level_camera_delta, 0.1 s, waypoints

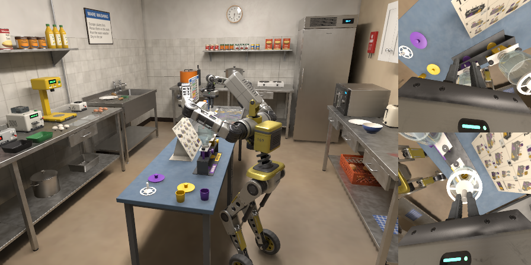R 80 450 1961, 0 100 0, -81 0 59, 13. L -98 493 1854, 0 100 0, 83 0 56, 26. Base. Camera 875, -1 32 95, 100 2 0

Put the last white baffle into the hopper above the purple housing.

R500526502500483500487 L450560420500480500500 B500500500
